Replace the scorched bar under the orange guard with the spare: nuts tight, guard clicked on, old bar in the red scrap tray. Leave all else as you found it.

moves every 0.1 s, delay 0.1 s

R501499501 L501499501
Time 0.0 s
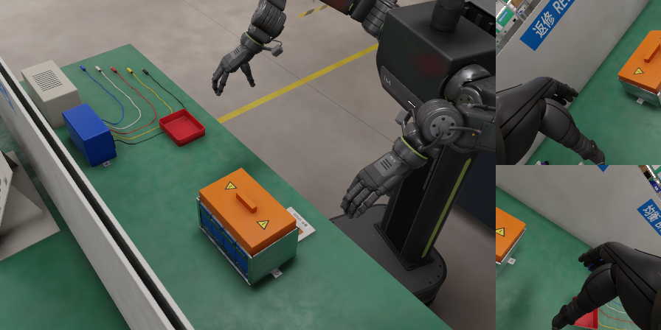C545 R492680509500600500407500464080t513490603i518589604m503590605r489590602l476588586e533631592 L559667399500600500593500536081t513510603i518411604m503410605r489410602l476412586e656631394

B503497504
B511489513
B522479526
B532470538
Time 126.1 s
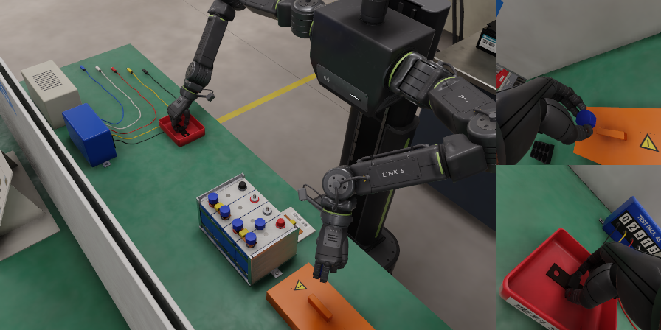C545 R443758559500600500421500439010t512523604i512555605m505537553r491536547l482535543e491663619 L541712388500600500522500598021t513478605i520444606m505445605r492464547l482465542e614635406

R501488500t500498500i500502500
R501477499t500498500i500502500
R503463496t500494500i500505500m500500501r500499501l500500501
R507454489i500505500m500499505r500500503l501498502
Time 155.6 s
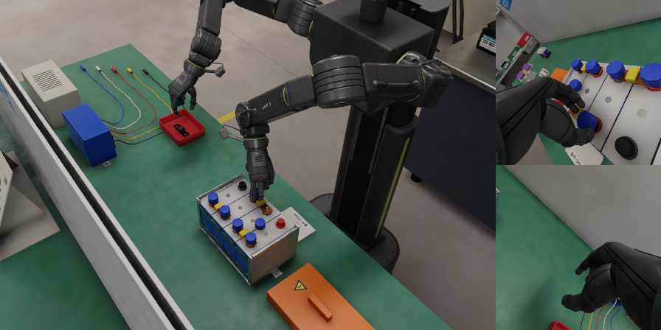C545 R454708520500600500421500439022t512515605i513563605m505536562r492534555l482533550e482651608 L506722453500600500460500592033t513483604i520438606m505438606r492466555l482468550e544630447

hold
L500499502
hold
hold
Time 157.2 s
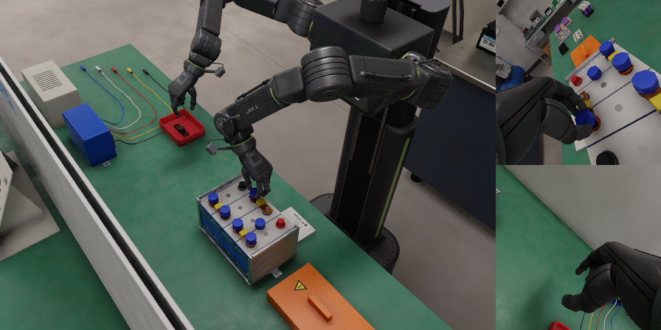C545 R454708520500600500421500439022t512515605i513563605m505536562r492534555l482533550e482651609 L506723454500600500435500576020t513477604i520444606m505445605r492466553l482467548e542630450

L501500500500563500500m500507498r500500498e517498470
L501499500500571501500r500500498l501499498
L501500501500574501500r500500498l500500498
L501500501500575500500e529494463
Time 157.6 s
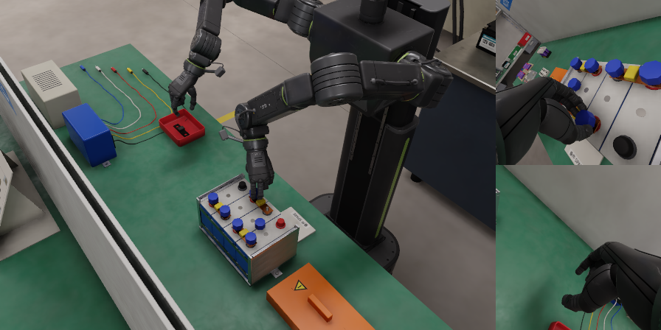C545 R454708520500600500421500439022t512515605i513563605m505536562r492534555l482533550e482651608 L506723454500600500501500600020t513478605i520445605m505445605r492466551l483467546e548628442

L501500501500576500500i499507498r500500498l500500498e539510447
L501500501500576500500e550523435
L502500501501575501500e560536432
L502500501500575501500t501485496r500499498l500499499e565543437
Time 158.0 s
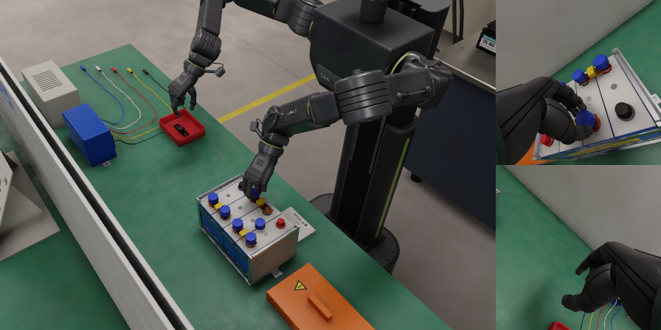C545 R454708520500600500421500439022t512515605i513563605m505536562r492534555l482533550e482651608 L505723454501600501574499567020t513478604i520445606m505445605r492466549l482467544e561632424

L502500500500575501500e564539449
L502500499500572501500e553525465
L502500499500558502500e536513480
L501500499501542502500
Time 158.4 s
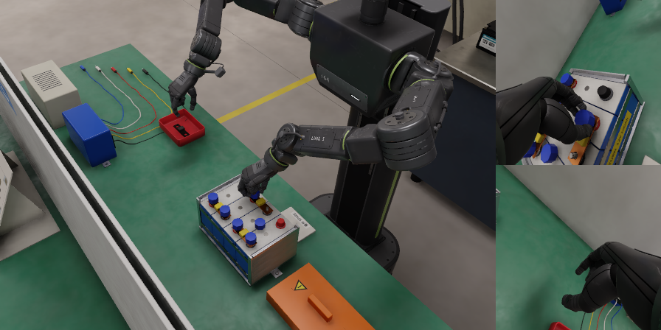C545 R454708520500600500421500439022t512515605i513563605m505536562r492534555l482533550e482651609 L506723454502600499600498496020t513477604i520444606m504444605r492465547l482466543e578641411

L501500499501530502500
L501500500501524501500
L501500501501522500500
L502501501501521500500e480466521
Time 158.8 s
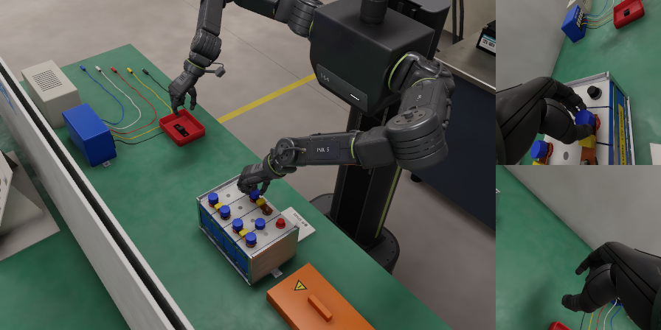C545 R454708520500600500421500439022t512515605i513563605m505536562r492534555l482533550e482651609 L506723454501600500594500466020t513477604i520445606m504444606r492465547l482466543e579636412

L500500500500521500500e482476517
L499500500499524501500e504517493
L499500499499529501500
L501500499500533500500e522569474
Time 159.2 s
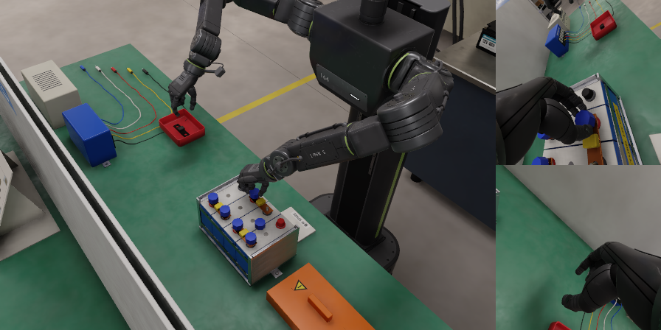C545 R454708520500600500421500439022t512515605i513563605m505536562r492534555l482533550e482651609 L505723454500600499582499443020t514479605i520446605m505446605r492465547l482466543e578636412

L502500498501537500500
L502500498501547499500t498485495m501505498r500499499l500499500
L502500499501559499500e483543504
L502500500502569499500
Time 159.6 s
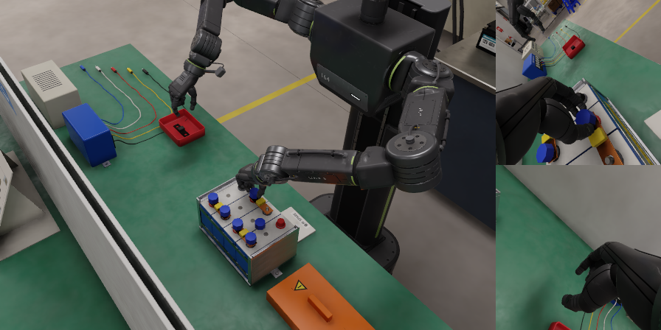C545 R454708520500600500421500439022t512515605i513563605m505536562r492534555l482533550e482651609 L505723454500600498547498412020t515477604i520444606m505444605r492465547l482465543e579654409

L501500500502573499500e453522523
L501500501503574499500e447505530
L501500501502572499500e441480540
L501499501501556499500t497487497i499509498m500508498r499499500e449470538
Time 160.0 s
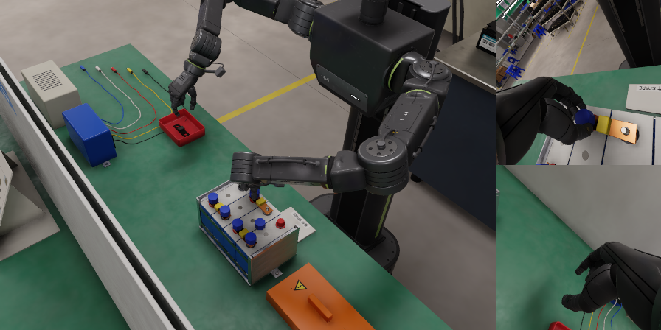C545 R454708520500600500421500439022t512515605i513563605m505536562r492534555l482533550e482651609 L505723454499600500471500404020t514477604i520445605m506444605r492464547l482465543e564657416

L501499500500534499500
hold
hold
L501500499500502500500t497485495i499507498m499507497
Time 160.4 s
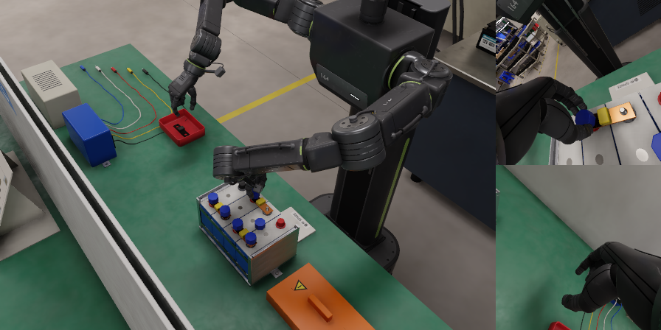C545 R454708520500600500421500439022t512515605i513563605m505536562r492534555l482533550e482651608 L505723454500600500445500417020t514477604i521445606m506444606r491464547l482465543e557651423

hold
hold
L501499500t498488496
L501498501500496499500t499495499i499503499m500503499
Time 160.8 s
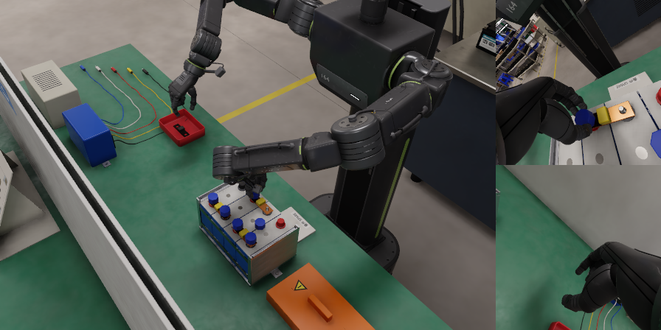C545 R454708520500600500421500439022t512515605i513563605m505536562r492534555l482533550e482651609 L505723454499600500444500417020t513477604i521445606m505444606r491464547l482465543e557651423

L501496501499476499500t500501500i499500500m501500500e513494490
L501495500499453500500t500501500i500499500m500499500e533498475
L501495500500434500500t500501500i500498500m500498500e549499466
L502495500501426500500t500502500i500498500m500497500
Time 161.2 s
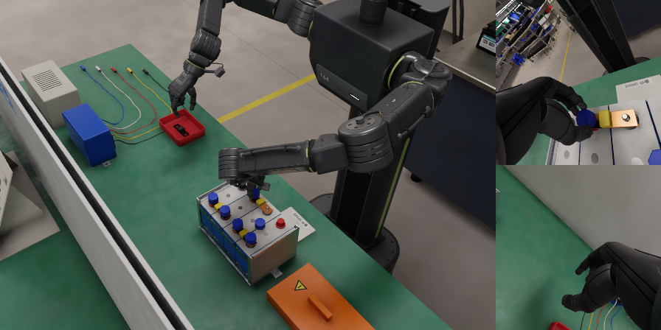C545 R454708520500600500421500439022t512515605i513563605m505536562r492534555l482533550e482651609 L505722454500600498479498402024t512479604i521443606m505443606r491464547l482465543e564650417

L503496500502427501500t501504500i500496500m500496500e550491473
L502496500502432501500t501505500i499495500m500496500r500502502l501502502e539481483
L502497501502440501500t500503500i499497499r500501503l500501502e526476492
L501497501502449501500r500502506l500502505e516469499
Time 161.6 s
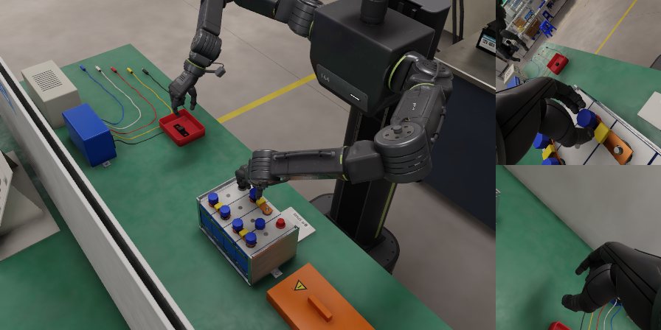C545 R454708520500600500421500439022t512515605i513563605m505536562r492534555l482533550e482651609 L505722453501600498552498414033t513483604i520438606m505438606r491465549l482466544e577645410

L501498502502459501500r500501504l500500503e505469505
L501498502501467501500e494466512
L500499502501472501500m500501499r500500502l501500501e483458522
L503499502501475500500l500500501e482462523
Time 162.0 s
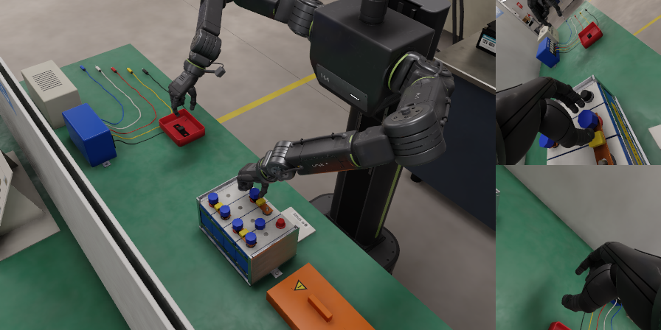C545 R454708520500600500421500439022t512515605i513563605m505536562r492534555l482533550e482651609 L505722454500600499582499442033t513484604i520438605m505438606r491466553l482466548e577634413

L503499503501476500500i500501500l500500501e498491504
L503499502501475500500r500500502l500500501
L501499500500473501500
L500499497500462501500l501500501
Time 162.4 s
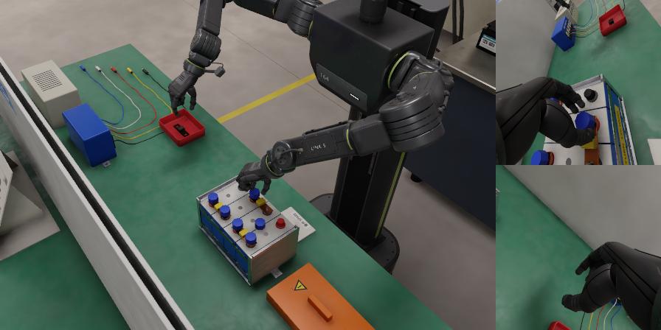C545 R454708520500600500421500439022t512515605i513563605m505536562r492534555l482533550e482651609 L506722455502600500594499466032t513484604i520439605m505439605r491466555l482467549e578634413

L499498497499447501500e502540489
L499498499499434502500
L499497500499425502500e464520513
L499497501499422503500l500501501e447496528
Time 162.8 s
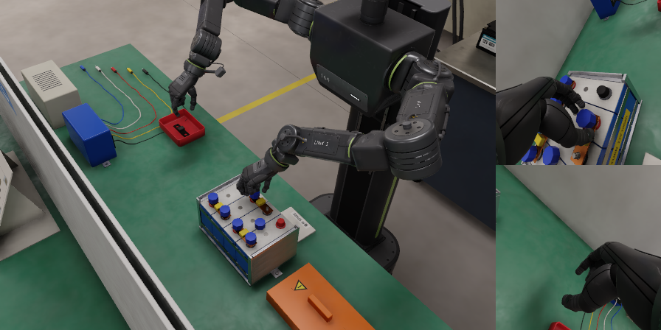C545 R454708520500600500421500439022t512515605i513563605m505536562r492534555l482533550e482651609 L506722454502600500596498527032t513484604i520439605m505439605r491466555l482467549e576646411

L500498501499421502500e434471548
L501498500498420501500e431456564
L501499499498420500500e435450577
L502498498497419500500e445458578
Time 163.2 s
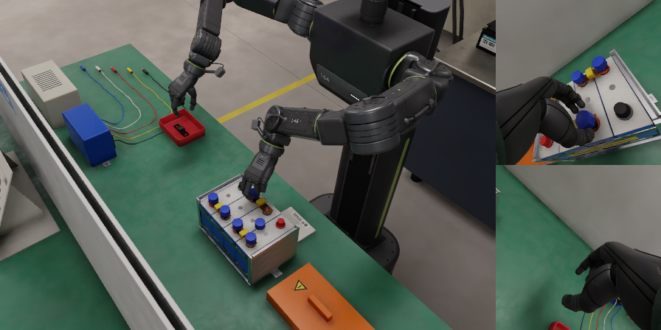C545 R454708520500600500421500439022t512515605i513563605m505536562r492534555l482533550e482651609 L505722454501600502543498590032t513484604i520439605m505439605r491466556l482468550e556636427

L501498499497419500500e457478566
L502500499498419500500e466493555
L501502500499420500500e472501548
L500502502500437500500e480502537
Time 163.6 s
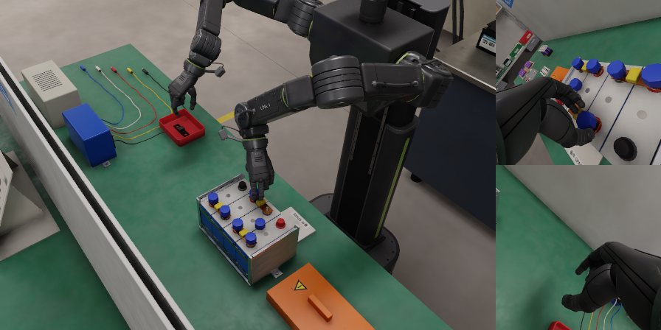C545 R454708520500600500421500439022t512515605i513563605m505536562r492534555l482533550e482651608 L506723453500600500458500591032t513484604i520439605m505439605r491466556l482468550e544630446

L499500503500461501500
hold
hold
hold
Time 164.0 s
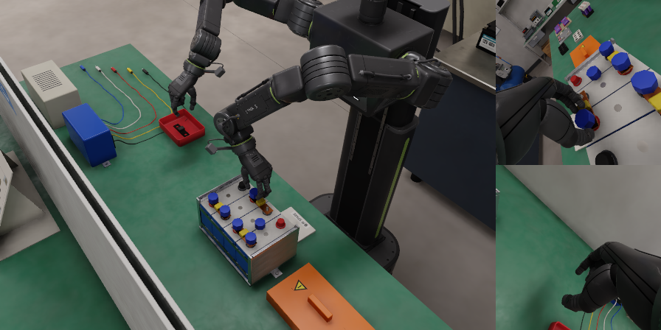C545 R454708520500600500421500439022t512515605i513563605m505536562r492534555l482533550e482651608 L505723454500600500430500572032t513484604i520439605m505439605r491466556l482468550e542630451

hold
Lt500499500
Lt500495500i500504500m500504500
hold
Lt500496500i500504500m500504500
